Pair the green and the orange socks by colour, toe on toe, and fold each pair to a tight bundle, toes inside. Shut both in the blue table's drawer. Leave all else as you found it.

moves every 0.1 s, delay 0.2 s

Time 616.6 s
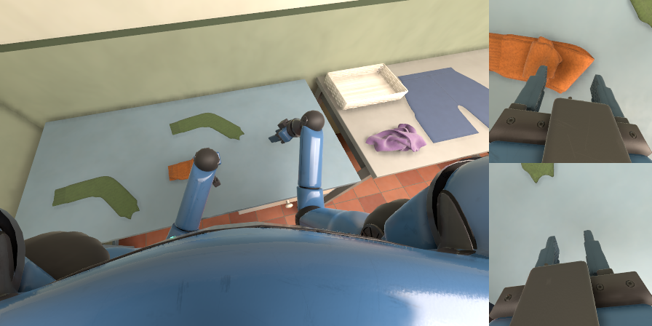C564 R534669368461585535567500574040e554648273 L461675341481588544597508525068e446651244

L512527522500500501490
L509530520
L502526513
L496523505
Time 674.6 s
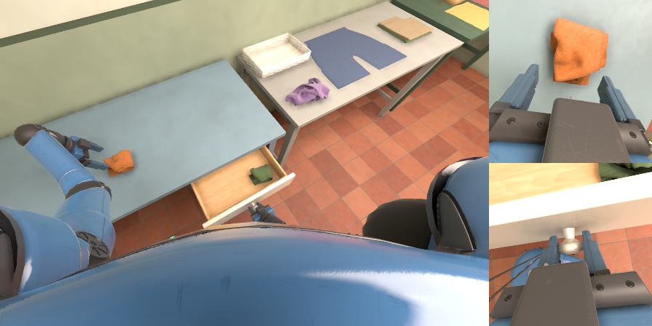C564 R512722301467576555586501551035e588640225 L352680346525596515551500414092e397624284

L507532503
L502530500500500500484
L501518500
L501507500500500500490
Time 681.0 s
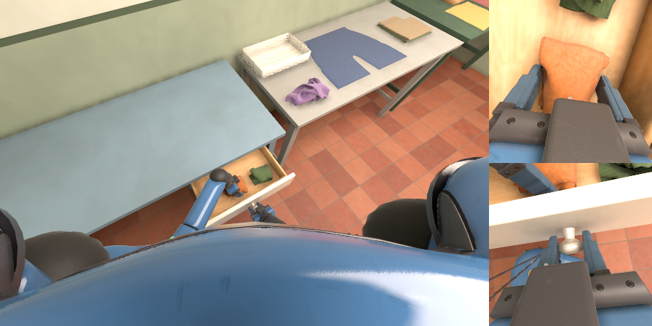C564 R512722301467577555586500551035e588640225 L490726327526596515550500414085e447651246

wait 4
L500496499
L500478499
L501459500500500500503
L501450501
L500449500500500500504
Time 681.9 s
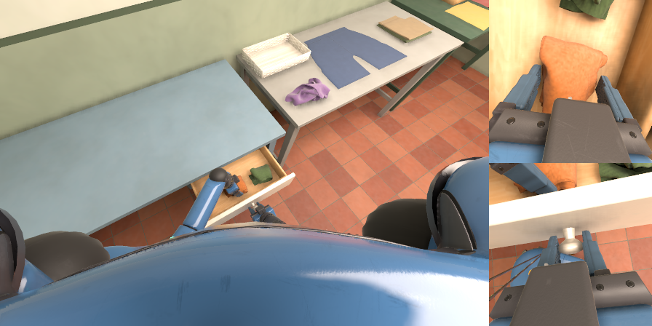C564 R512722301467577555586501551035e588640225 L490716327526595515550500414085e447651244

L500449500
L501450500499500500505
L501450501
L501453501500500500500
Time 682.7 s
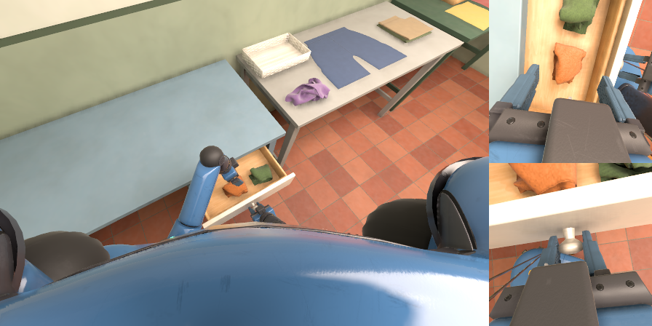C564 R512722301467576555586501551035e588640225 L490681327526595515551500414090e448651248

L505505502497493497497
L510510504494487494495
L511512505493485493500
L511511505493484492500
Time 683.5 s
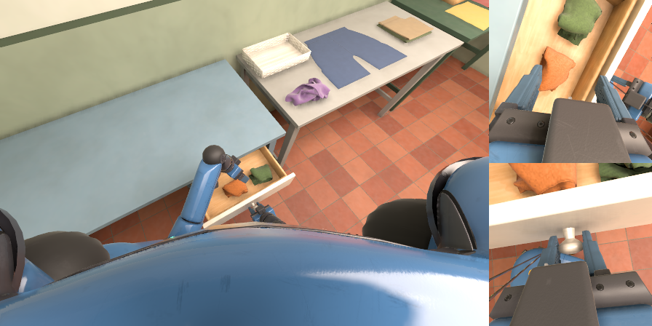C564 R512722301467577555586501551035e588640225 L496688330536593512573480435079e449651250

L511511505494485493500
L511511505494485492495
L510512505494484492500
L510511506493484493497
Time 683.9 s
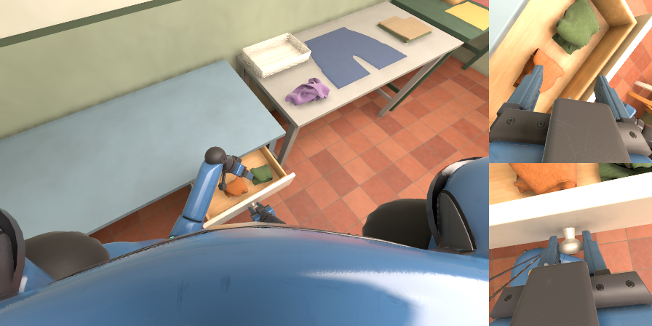C564 R512722301467577555586501551035e588640225 L501693332543589512583466456074e449651251

L510511505493485493500
L511511506494485492500
L511511505494485492500
L510511505494484493495
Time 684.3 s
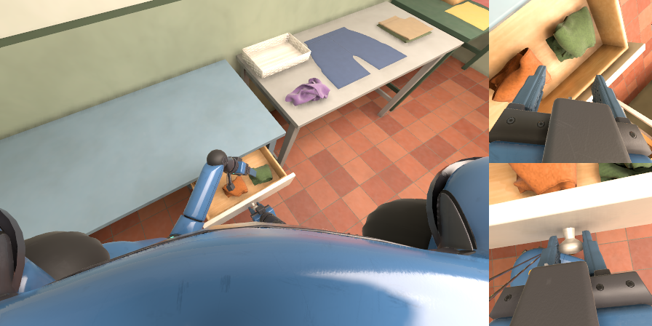C564 R512722301467577555586500551035e588640225 L505698335550585514586452481071e449650251

L510511506494484493500
L510511506493485492497
L510511506493485492500
L510511506494484493500
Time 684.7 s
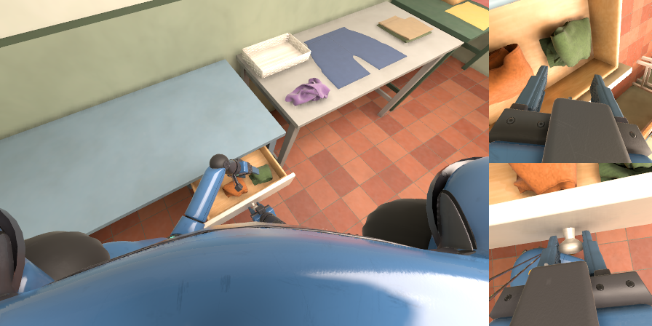C564 R512722301467577555586501551035e588640225 L511704338557580519580441510063e449650252

L510511506494484493500
L509512506494486493497
L509516506496490495500
L511521505498495498500
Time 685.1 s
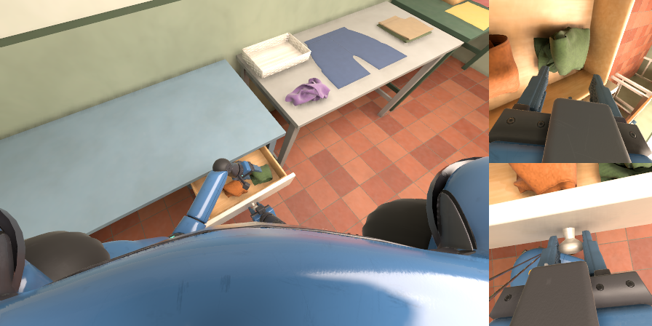C564 R512722301467577555586500551035e588640225 L515709340560576525568435534060e450650253

L511524505
L511523505
L513515506
L515507508
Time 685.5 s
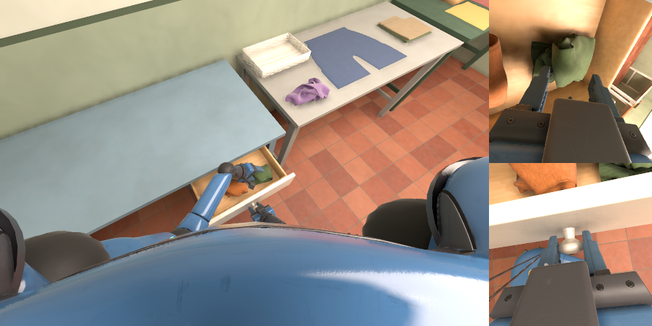C564 R512721301467577555586500551035e588640225 L519718342561575526565434538060e453649258

L515502509
L515500509
L516500510
L516500509
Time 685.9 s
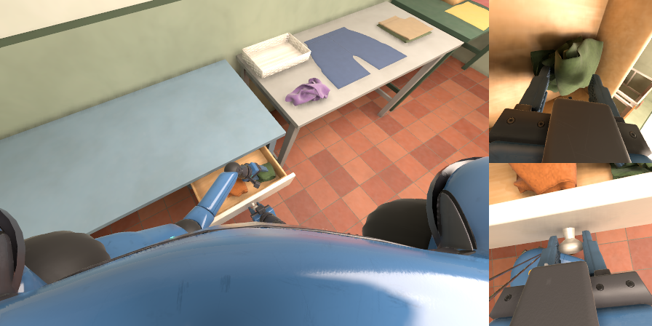C564 R512722301467577555586500551035e588640225 L526721346560575526565434538060e457647265

L510500505
hold
hold
hold
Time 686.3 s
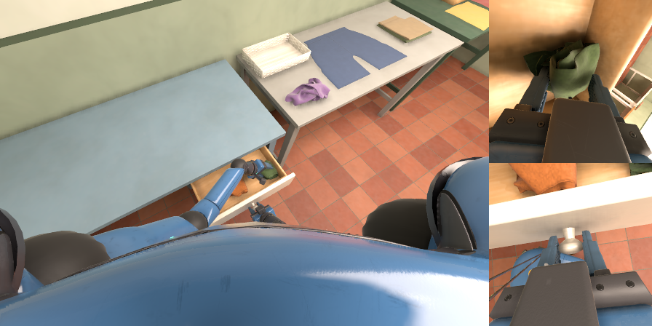C564 R512721301467577555586500551035e588640225 L530721349560575526565434538060e460646268

hold
hold
hold
L492493496
L483485492
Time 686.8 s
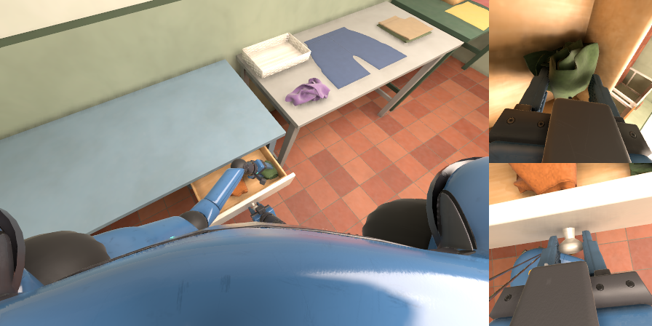C564 R512721301467577555586500551035e588640225 L530721349560575526565434538060e460646268

L477480488
L474477485
L471473483
L469468483500500499500
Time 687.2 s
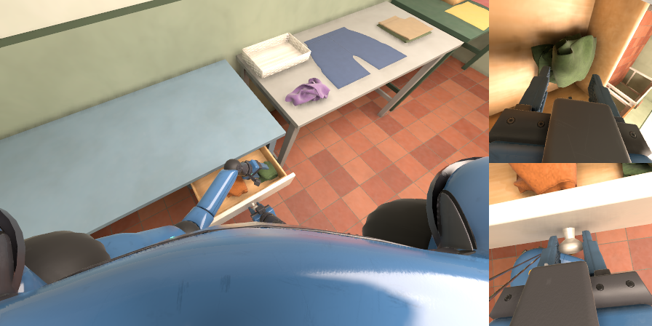C564 R512722301467576555586501551035e588640225 L521712344560575526565434538060e453649258

L469465483
L470464483
L472462485
L474459486
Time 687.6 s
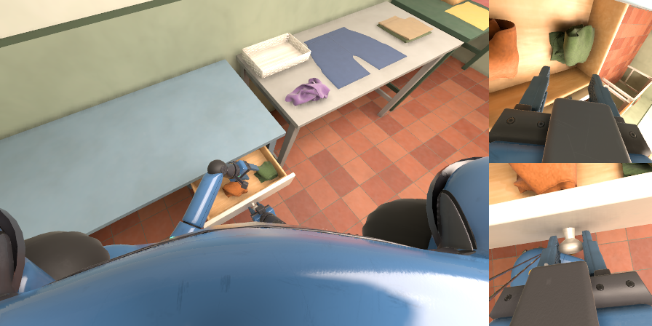C564 R512722301467576555586501551035e588640225 L505695335561575527565434538060e447651244

L476458486
L479461487
L487475492
hold
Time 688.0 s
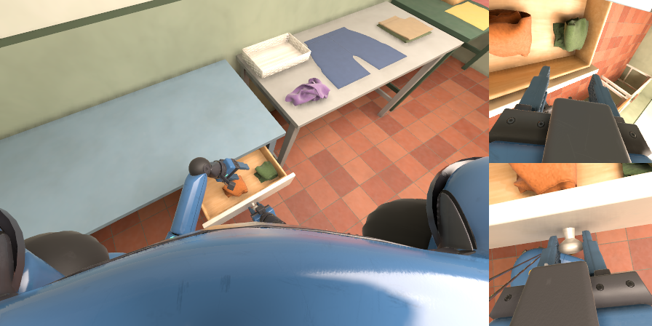C564 R512722301467576555586501551035e588640225 L496679330561575527565434538060e445651237

hold
hold
R492500517 L481500495500500500509
R482500533 L462500489500500500517
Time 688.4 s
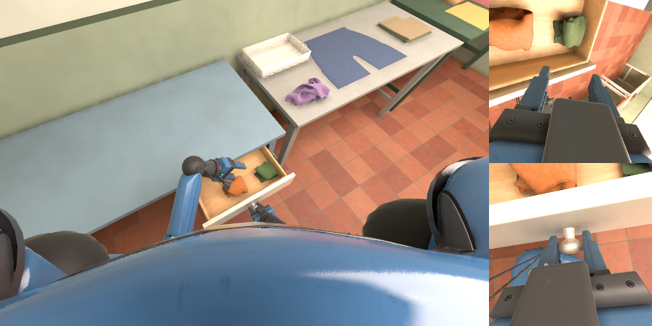C564 R512722301467577555586501551035e588640225 L494677329561575526565434538060e445651237

R478500541 L455500488
R477500542 L455501489500500500526
R477500542 L455501488
R478500540 L455500488499500501514
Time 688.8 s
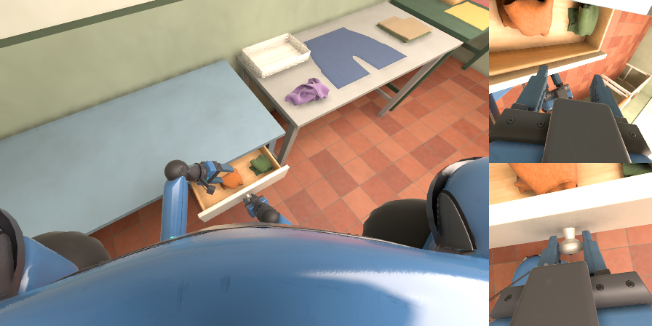C564 R502722319467577555586501551035e574646231 L474677323561574527565433538086e447650230

R479500539 L455500487
R478500539 L458500488
R478500539 L475501493500500500500
R479500538 L491501499
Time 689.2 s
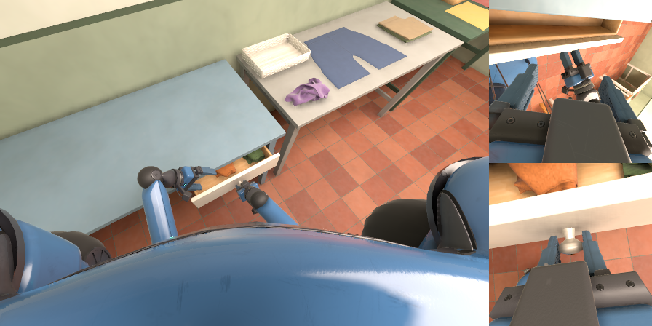C564 R492722336467577555586501551035e561650243 L456677318561575527565434538094e450650230

R482500531
R487500523
R490500517
R492500514
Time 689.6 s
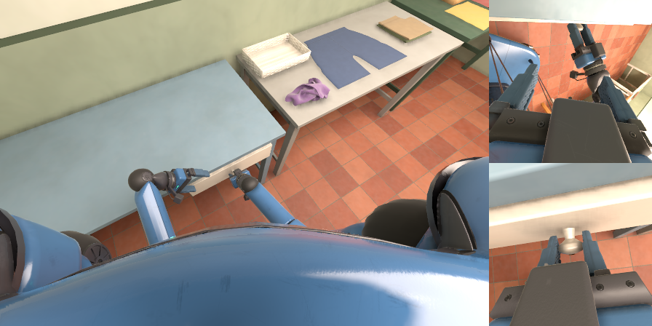C564 R486722347467577555586501551035e551651254 L455678317561575526565434538094e451650230

R495500508
R497500505
hold
hold
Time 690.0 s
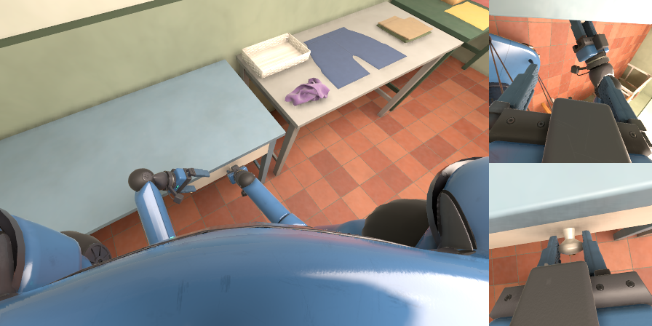C564 R484722350467577555586500551035e549651258 L455677318561575527565434538094e451650231

hold
hold
L499501502
L498501502
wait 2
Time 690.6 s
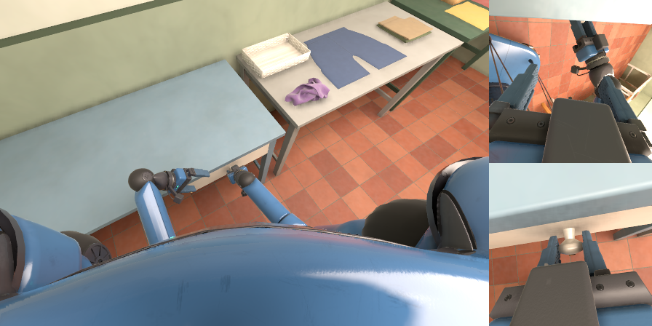C564 R484722350467577555586500551035e549651258 L455677318561575527565434538094e451650231

hold
R497500505501500500521
hold
hold
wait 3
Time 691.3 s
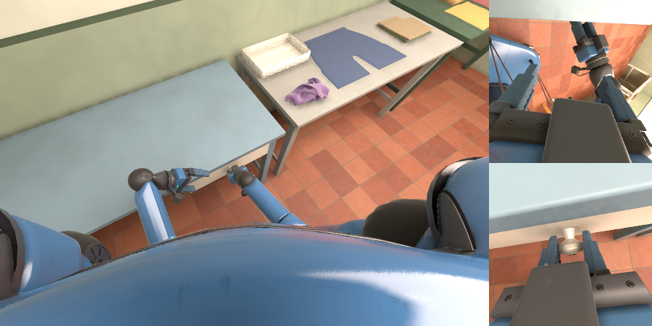C564 R483721350467577555586500551049e548651258 L455678318561575526565434538094e451650231

hold
hold
R503494494500500500513
R510482482
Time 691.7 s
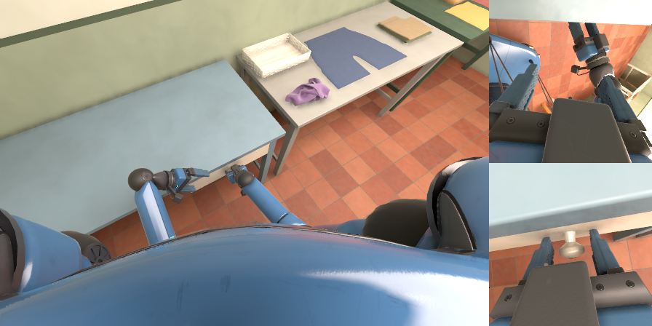C564 R484722350468577555586500551056e549651258 L455678318561575526565434538094e451650231

R517478471500500500512
R521483465
R523490462500500501512
R523494462
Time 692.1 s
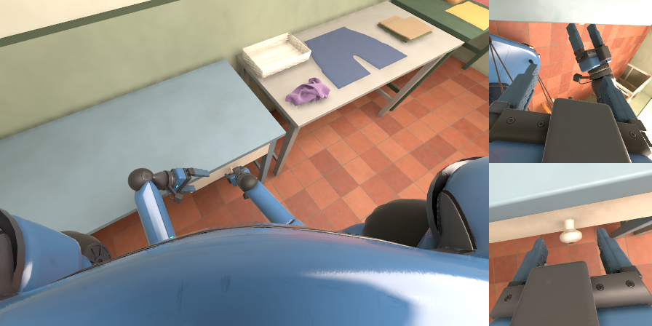C564 R490714339468577556586500550081e558651246 L455678318561575526565434538094e451650230

R517496471
R508498486
hold
hold
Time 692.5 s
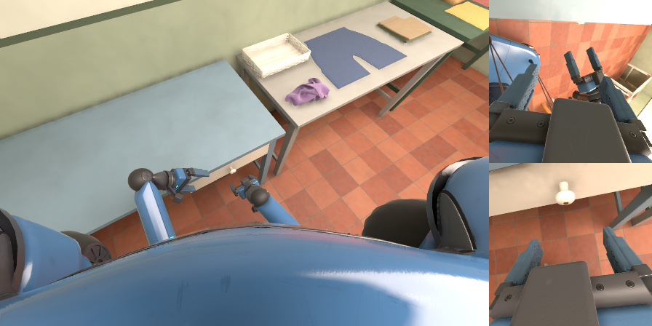C564 R497712328467576555586500550093e567648236 L455678318561575526565434538094e451650231

hold
hold
hold
hold
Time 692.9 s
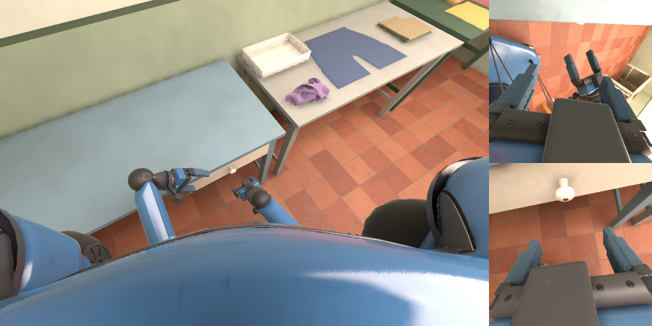C564 R497712327467577555586500550093e567648236 L455678318561575526565434538094e451650230

hold
hold
hold
hold
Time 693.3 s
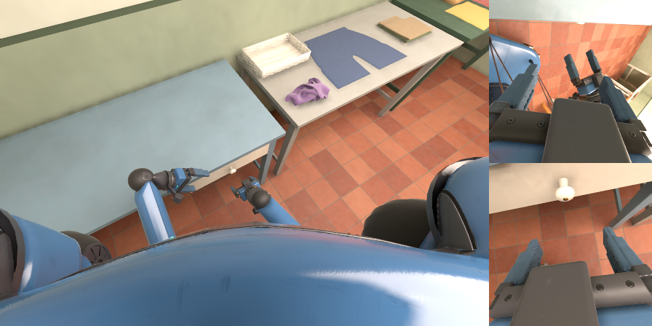C564 R497712327467577555586500550093e567648236 L455678318561575526565434538094e451650230

hold
hold
hold
hold
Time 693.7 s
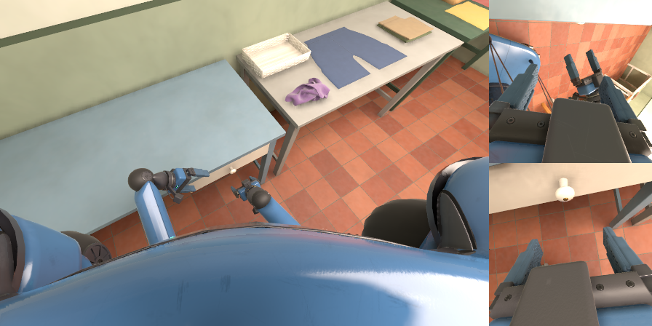C564 R497712327467577555586500550093e567648236 L455678318561575526565434538094e451650230

done
